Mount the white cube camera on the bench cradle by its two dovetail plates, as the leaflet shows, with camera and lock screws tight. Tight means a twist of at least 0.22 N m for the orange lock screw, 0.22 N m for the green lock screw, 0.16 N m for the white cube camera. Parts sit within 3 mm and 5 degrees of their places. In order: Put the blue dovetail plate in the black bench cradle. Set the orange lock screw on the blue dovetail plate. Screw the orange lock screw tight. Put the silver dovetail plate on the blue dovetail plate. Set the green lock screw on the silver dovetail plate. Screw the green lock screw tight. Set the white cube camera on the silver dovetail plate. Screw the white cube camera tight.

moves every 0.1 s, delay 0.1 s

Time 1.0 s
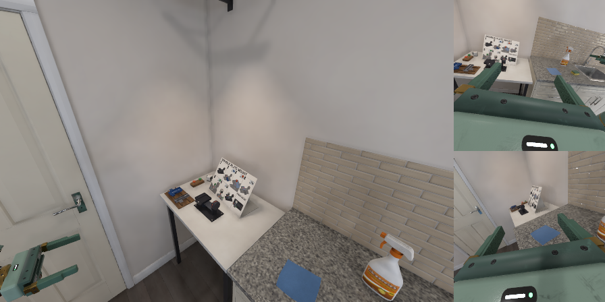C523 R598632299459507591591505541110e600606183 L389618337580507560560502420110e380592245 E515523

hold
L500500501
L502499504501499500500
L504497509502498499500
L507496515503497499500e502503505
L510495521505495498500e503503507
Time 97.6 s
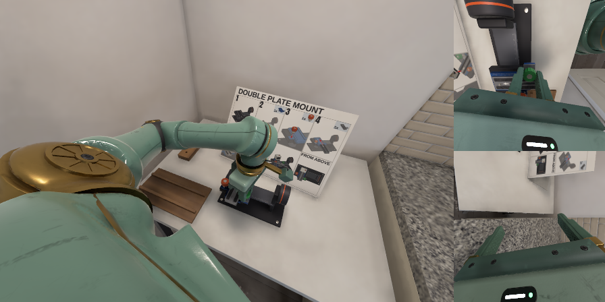C544 R614580264487567573508427568110e611557153 L514610317499600500431500428025e451574344 E546544

hold
hold
hold
L501500499499500500521
hold
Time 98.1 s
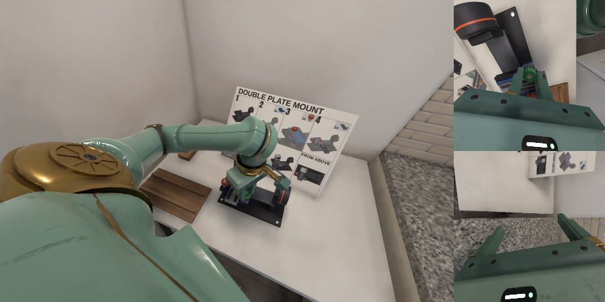C544 R614580264487567573508427568110e611557153 L515610317499600500418500443025e451577343 E546544

hold
hold
L499500499500486500500
L499500499500463500500
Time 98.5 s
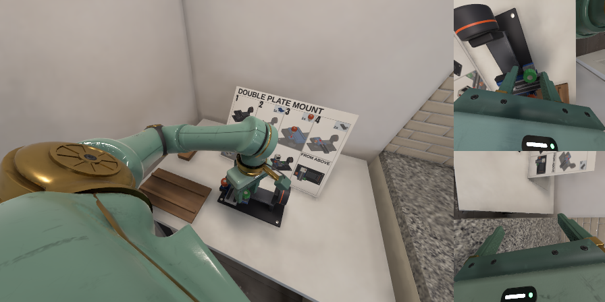C544 R614580264487567573508427568110e611557153 L515610317499600500418499443046e451577343 E546544

L500500500500448500500
L500499500500443500500e498488505
L500499500500442499500
L500500500500442499500
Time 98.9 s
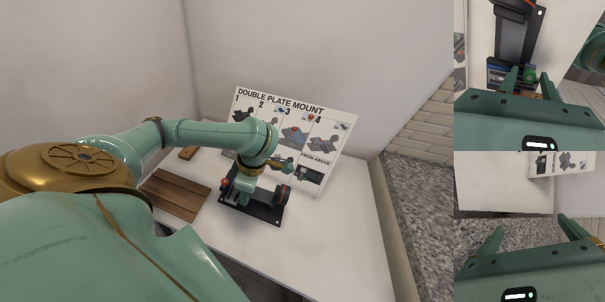C544 R614580264487567573508427568110e611557153 L515610317499600499474499404046e451572345 E546544

L500499500500443500500
L500499500500443500500
L500499499500443500500e499491504
L499499500500443500500
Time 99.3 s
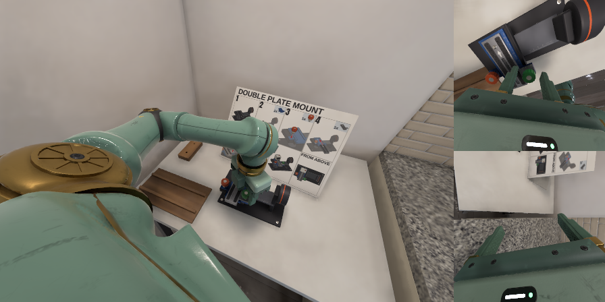C544 R614580264487567573508427568110e611557153 L515610317499600499558500418046e450566348 E546544

L499500500500443500500
L500500500500442499500
L500499499500443499500
L500499499500443500500
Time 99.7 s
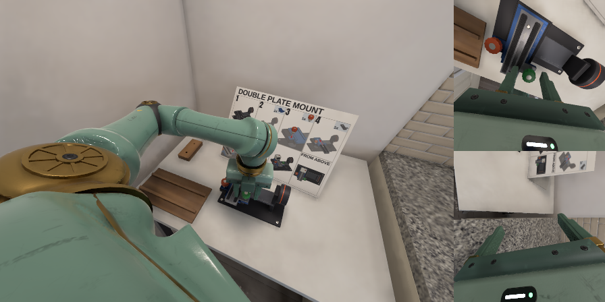C544 R614580264487567573508427568110e611557153 L515610317500600499600500492046e450562349 E546544

L500500500499443500500e501494502
L500500501499442500500
L500499500500442500500
L500499500500443500500
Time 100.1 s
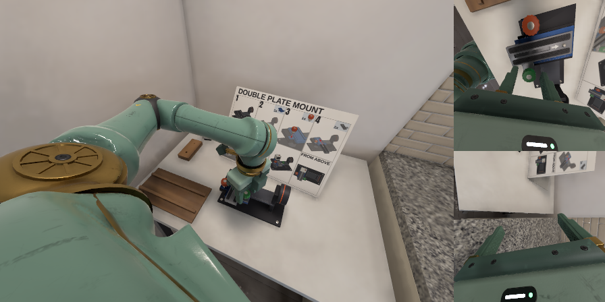C544 R614580264487567573508427568110e611557153 L515610317500600499569501572046e450558350 E546544

L500499499500443499500
L500500500500442499500
L499500500499442500500
L499499500499443500500
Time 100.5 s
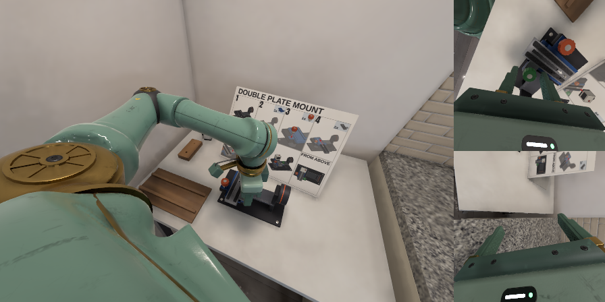C544 R614580264487567573508427568110e611557153 L515610317500600501478500598046e450553351 E546544

L500499500500442500500e501496501
L500500499500443500500
L500500499500456499467
L500499500500479499500
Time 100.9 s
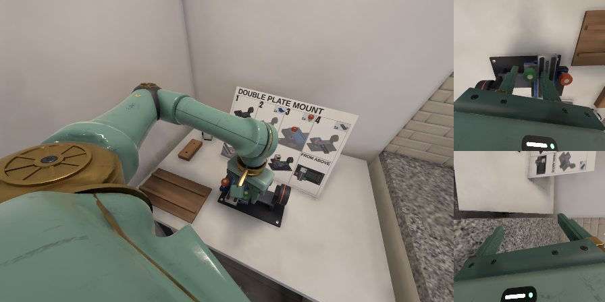C544 R614580264487567573508427568110e611557153 L515610317499600501412499548046e451551352 E546544

hold
L501499499
L501499499499513500500
L501499499500537500500
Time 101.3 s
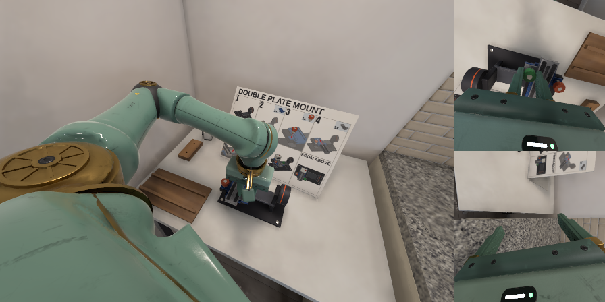C544 R614580264487567573508427568110e611557153 L515610317499600501408499538024e451551352 E546544

L501499499500553500500
L501499499500559500500
L500499499500558500500
L500499499500558500500
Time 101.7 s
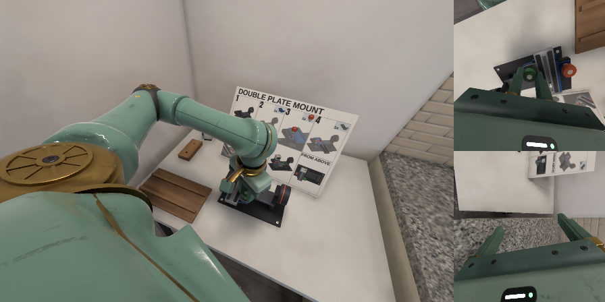C544 R614580264487567573508427568110e611557153 L515610317500600500453500588024e451553351 E546544

L500499500500559501500
L500499500500558501500e500511498
L500499500501559500500
L500499500500559500500
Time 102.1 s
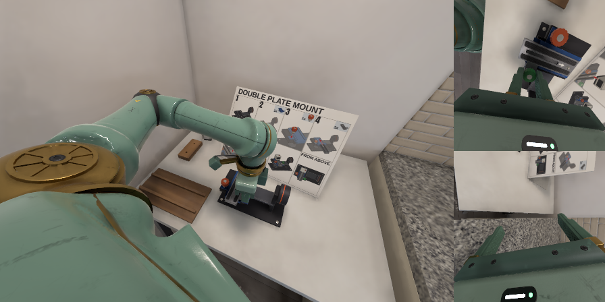C544 R614580264487567573508427568110e611557153 L515610317500600500548500588024e450558350 E546544

L500499500500557500500
L500499500501558500500
L500499501501558501500
L500499501501558501500e501511497
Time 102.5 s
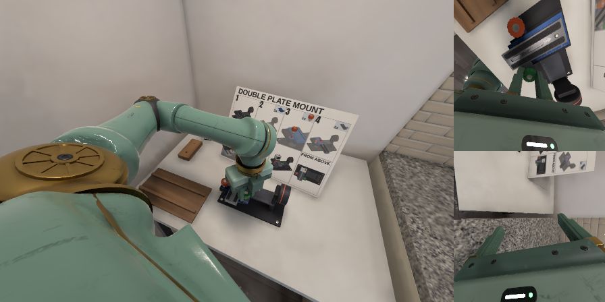C544 R614579264487567573508427568110e611557153 L515610317500600499598500519024e449561349 E546544

L501500501501558501500
L501500501500558501500
L501500501500557500500
L501500501501557500500
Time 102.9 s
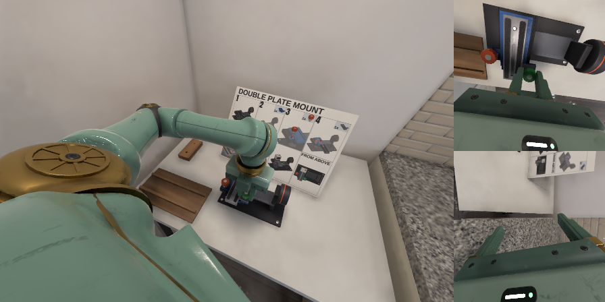C544 R614579264487567573508427568110e611557153 L515610317500600499583500445024e450565348 E546544

L501500500501557500500e502513495
L501500500500559500500
L501500500500558500500
L501500500500557500500e503514494
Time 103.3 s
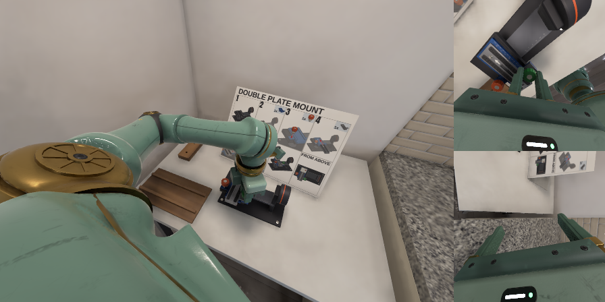C544 R614580264487567573508427568110e611557153 L514610317499600499510499401024e450570346 E546544

L501500500500558501500
L501500500500558501500
L501500499500545500500
L501500499500521500500
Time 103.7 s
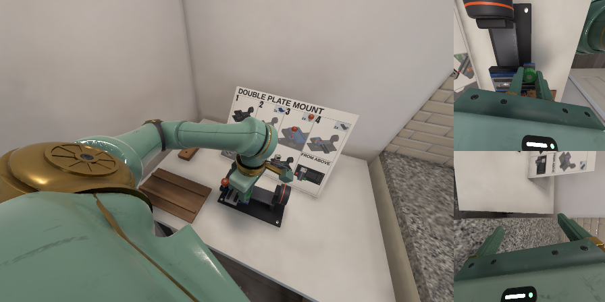C544 R614579264487567573508427568110e611557153 L514610317499600500430500428024e451575344 E546544

L501500499499505500522e501505497
hold
L501500499500500500500
hold
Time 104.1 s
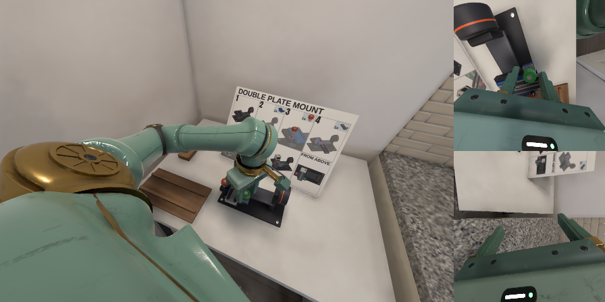C544 R614580264487567573508427568110e611557153 L515610317499600500418499443046e451577343 E546544

L499500500500487500500
L499499500500463500500
L500499500500447500500
L500499500500443499500e498488505
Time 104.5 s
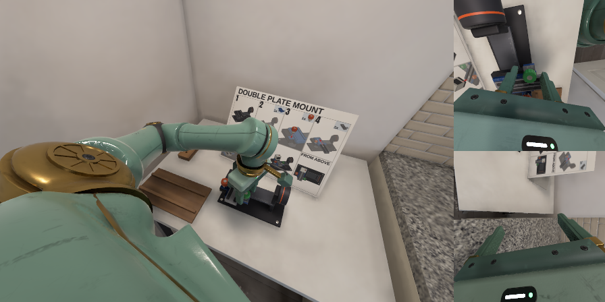C544 R614580264487567573508427568110e611557153 L515610317499600500436499424046e451575344 E546544

L499499499500443499500
L499500499500443499500
L500500500500442500500
L500499500499443500500e500490504
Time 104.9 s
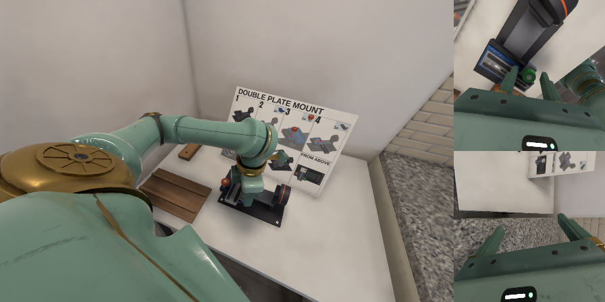C544 R614580264487567573508427568110e611557153 L515610317499600500518500402046e450569347 E546544

L500499500500443499500
L500499500500443499500
L500499499500442500500
L500500500500442500500
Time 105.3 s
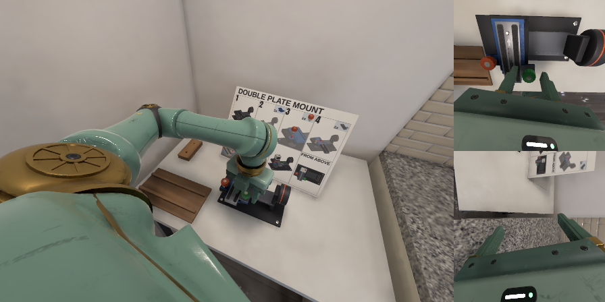C544 R614580264487567573508427568110e611557153 L515610317500600499587500450046e450564349 E546544

L500500500500442500500
L499499500499443500500e499494501
L500499500499443499500
L500500500500443499500
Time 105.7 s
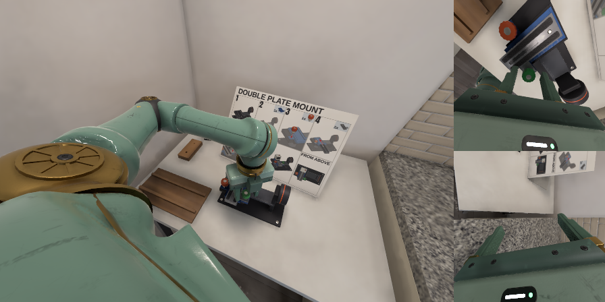C544 R614580264487567573508427568110e611557153 L515610317500600499593500536046e450560350 E546544

L500500499500443500500
L500499499499443500500
L500499500499442500500
L499500500500443500500
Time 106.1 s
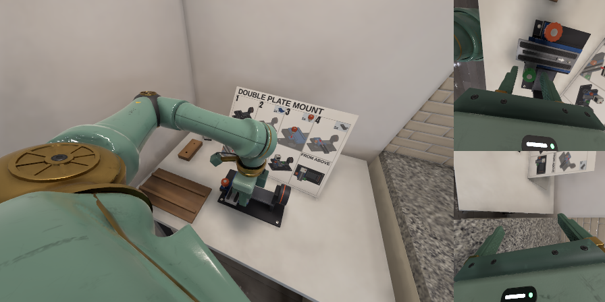C544 R614580264487567573508427568110e611557153 L515610317500600500532500595046e450556351 E546544

L499500500500443500500
L500499500500442500500
L500499500499443499500
L500499499499442499500e500496501
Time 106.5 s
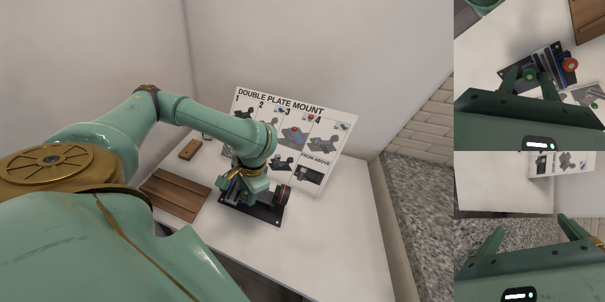C544 R614580264487567573508427568110e611557153 L515610317500600501448499585046e451553352 E546544

L500500499500456500500
L500500500500479500500
hold
hold
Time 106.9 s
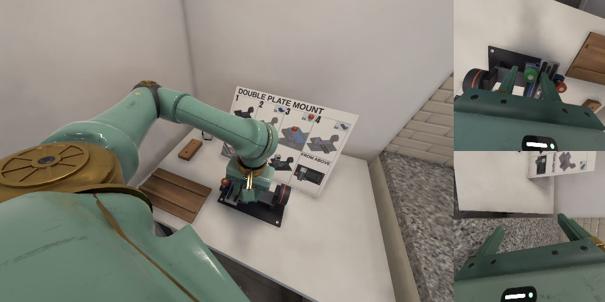C544 R614580264487567573508427568110e611557153 L515610317500600500408500538046e451551352 E546544

hold
hold
L500499500500500500466
hold
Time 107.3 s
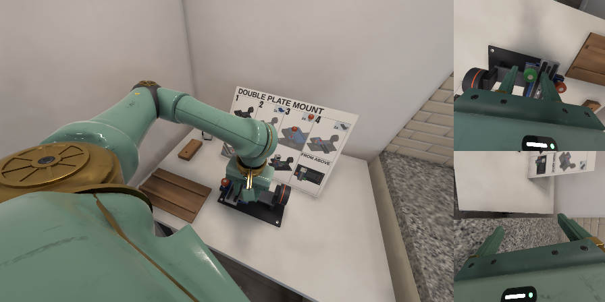C544 R614580264487567573508427568110e611557153 L515610317500600500408500538032e451551352 E546544

hold
L501500499
L501499499500513500500
L501499499500536500500
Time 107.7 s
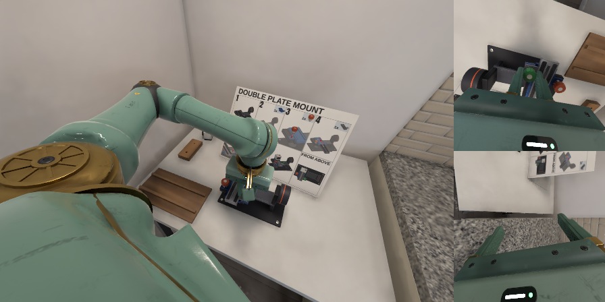C544 R614579264487567573508427568110e611557153 L515610317500600500409499541025e451551352 E546544

L501499499500553500500
L500499499500558500500
L500499499500559501500
L500499499500558501500
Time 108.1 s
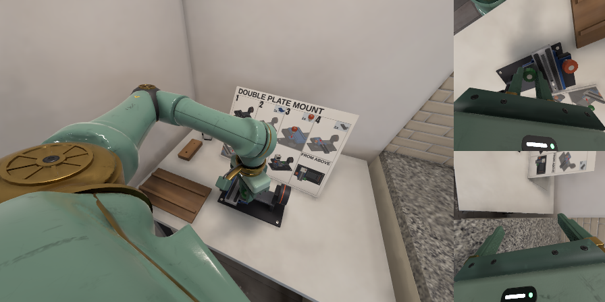C544 R614580264487567573508427568110e611557153 L515610317500600500463500593025e450553351 E546544

L500499500501557500500e500510497
L500499500501557500500
L500499500501558500500
L500499500501557500500
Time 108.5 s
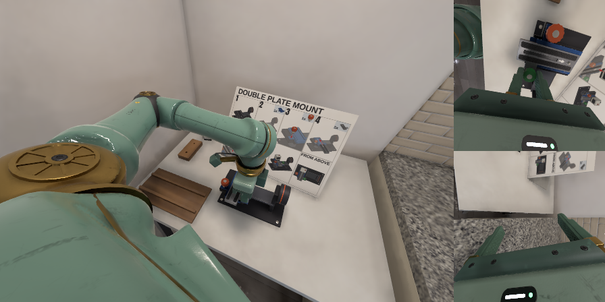C544 R614580264487567573508427568110e611557153 L515610317501600499548500588025e450557351 E546544

L500499500501558501500
L500499501501559501500
L500499501500558500500e500512496
L500499501500558500500
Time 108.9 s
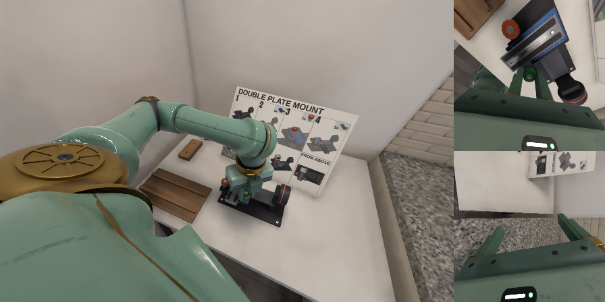C544 R614580264487567573508427568110e611557153 L515610317500600499600500508025e449562349 E546544

L500499501501558500500
L501499501501557501500
L501499501501558501500
L501499501501558500500e502512496
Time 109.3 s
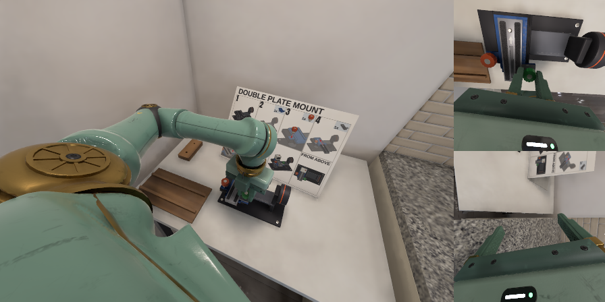C544 R614580264487567573508427568110e611557153 L515610317500600499577500436025e450565348 E546544

L501499501500558500500
L501499500500559500500
L501499500500557500500
L501499500500557500500e503514493
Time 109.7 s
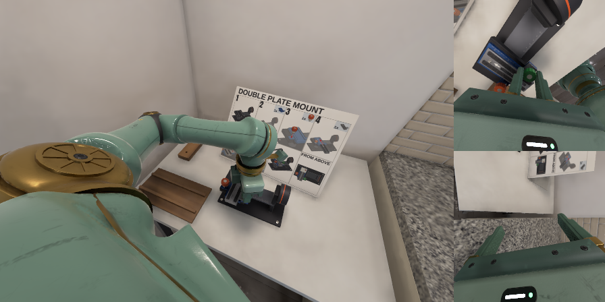C544 R614579264487567573508427568110e611557153 L514610317499600499489499401025e450570346 E546544

L501499500500558500500
L501499499500558500500
L501499499500545500500
L501499499500521500500
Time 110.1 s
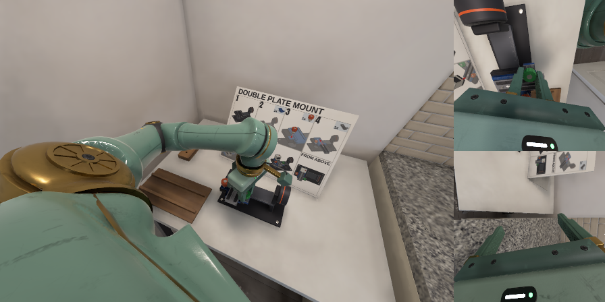C544 R614580264487567573508427568110e611557153 L515610317499600500424500435025e450575344 E546544

L501499499500505500521
hold
hold
hold
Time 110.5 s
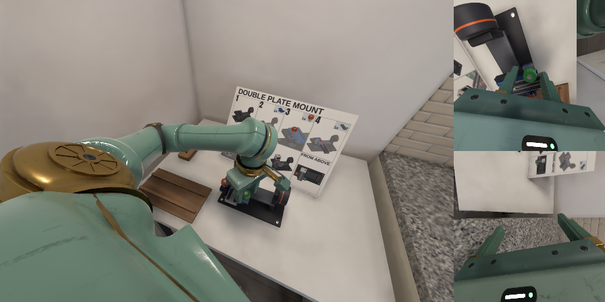C544 R614580264487567573508427568110e611557153 L515610317500600500418500443046e451576343 E546544

L499500499500487500500e500500500
L499500499500463500500
L500500500499448500500
L500499500500442500500
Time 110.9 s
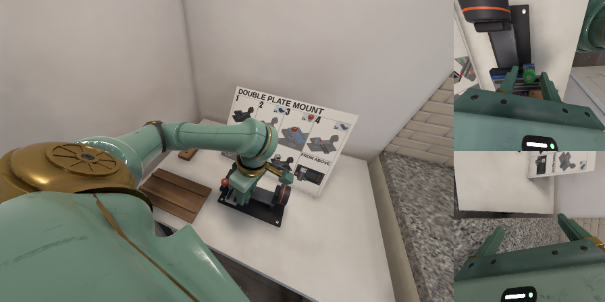C544 R614580264487567573508427568110e611557153 L515610317499600500443500418046e451575344 E546544

L500499500500442499500e499488505
L500499500500443499500
L499500500500442500500
L500500500500442500500
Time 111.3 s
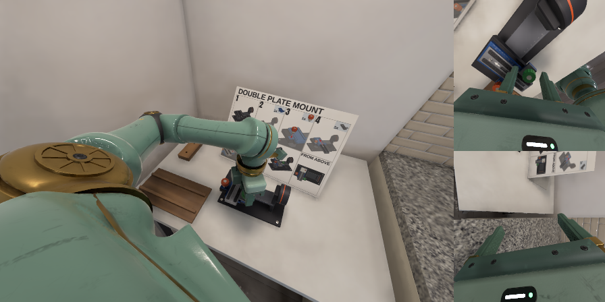C544 R614580264487567573508427568110e611557153 L515610317499600500527500404046e450569347 E546544

L500499500500442499500e499491503
L499499499500443499500
L499499499500442500500
L500500500500442500500
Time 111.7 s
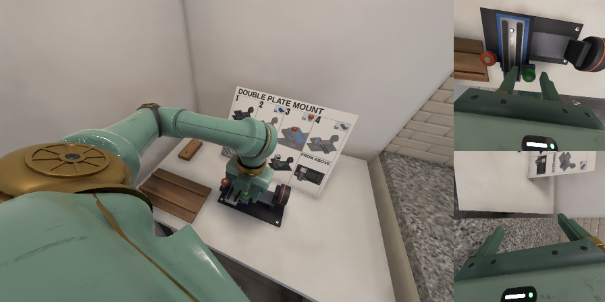C544 R614580264487567573508427568110e611557153 L515610317500600499592500460046e450564349 E546544

L501500500500442499500
L500499500499443499500
L499499500499442500500e500495501
L500500500499442500500
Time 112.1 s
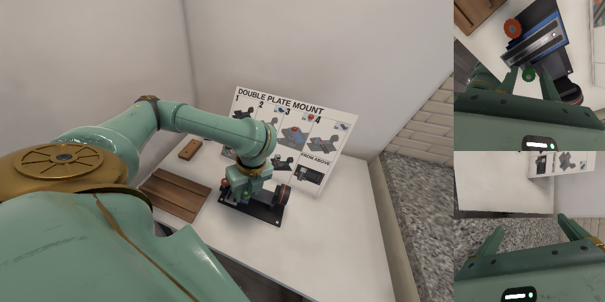C544 R614580264487567573508427568110e611557153 L515610317500600499583500555046e450559350 E546544

L500500499500443500500
L500499500500443500500
L500499500500442500500
L500499500500442500500
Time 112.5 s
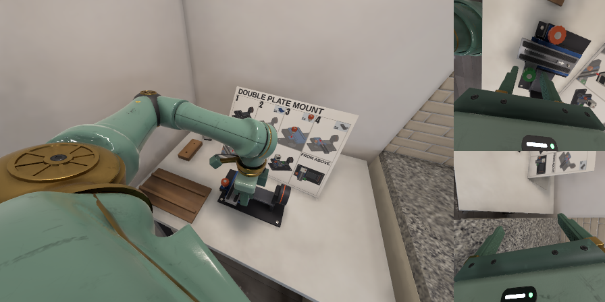C544 R614580264487567573508427568110e611557153 L515610317500600500522500598046e450557351 E546544

L500499500500443499500
L500500499499443499500
L499500499499443499500
L499499500500443500500
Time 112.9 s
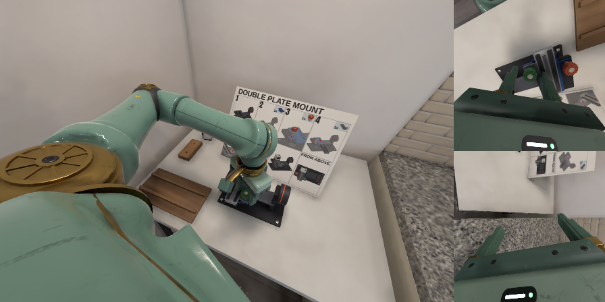C544 R614580264487567573508427568110e611557153 L515610317500600500438500579046e451553352 E546544

L500499500500456500467
L500500500500478500500
hold
hold
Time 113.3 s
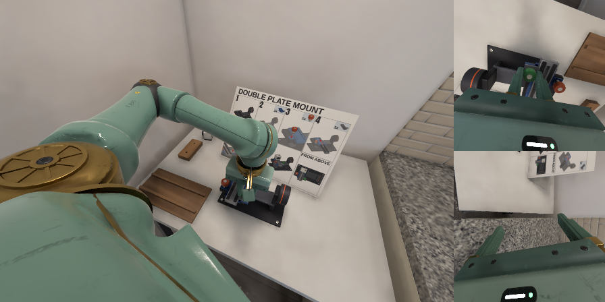C544 R614580264487567573508427568110e611557153 L515610317499600501407499538025e451550352 E546544

L501499499499514499500
L501500499499537500500e497508499
L501500499500553500500
L501500499500558500500
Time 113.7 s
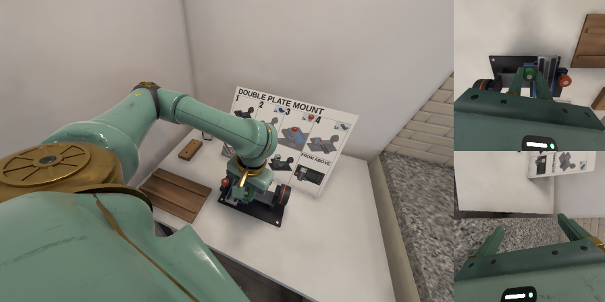C544 R614580264487567573508427568110e611557153 L515610317500600500427500568024e451552352 E546544

L500500499500558500500
L500500499500558500500
L500500500500559501500
L500500500500559501500e500511498
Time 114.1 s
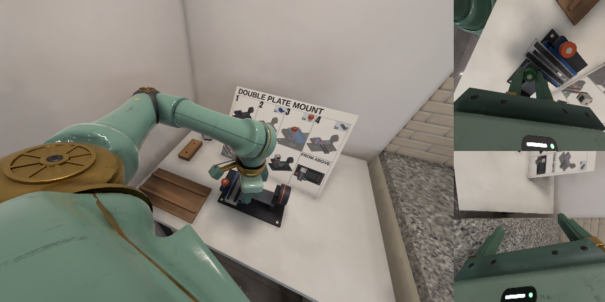C544 R614580264487567573508427568110e611557153 L515610317501600500506500600024e450555351 E546544

L500500500500558500500
L500500500500558500500
L500500500501557500500
L500500500501558501500
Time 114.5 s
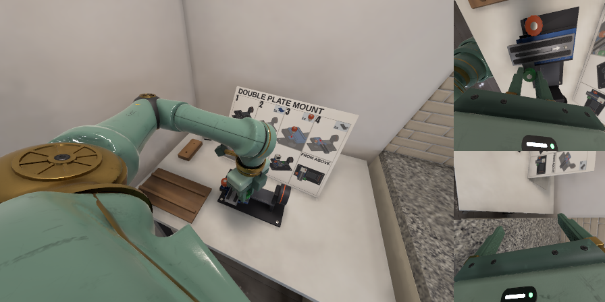C544 R614579264487567573508427568110e611557153 L515610317501600499581500559024e449558350 E546544

L500500500501558501500
L500500501500558501500e499511497
L500500501500558501500
L501500501501558500500
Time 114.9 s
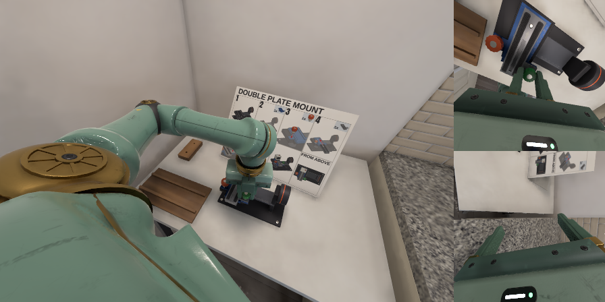C544 R614580264487567573508427568110e611557153 L515610317500600499597500474024e449562349 E546544

L501500501501557500500
L501500501501557500500e502512496
L501500500501557501500
L501500500500558501500
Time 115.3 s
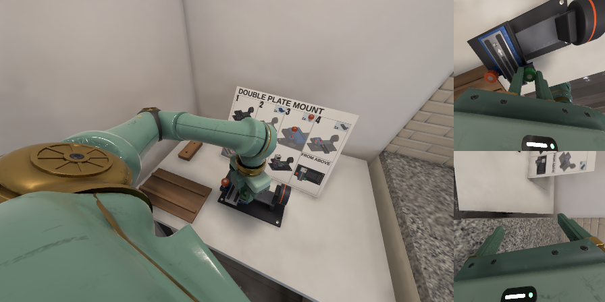C544 R614580264487567573508427568110e611557153 L514610317500600499542499409024e450567348 E546544

L501500500500558500500
L501500500500558500500e501515493
L501500500500559500500
L501500500500559500500
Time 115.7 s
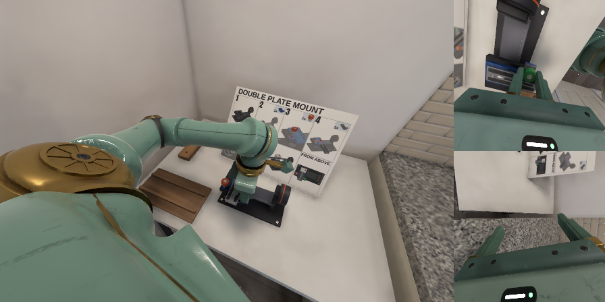C544 R614580264487567573508427568110e611557153 L514610317499600500457499410024e450572346 E546544

L501500499500545500500
L500500500500523500500
hold
hold
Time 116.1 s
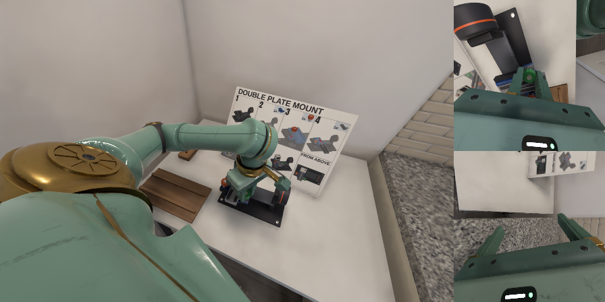C544 R614580264487567573508427568110e611557153 L515610317499600500418499442025e451576344 E546544

L500500500500500500519
hold
hold
L500498499
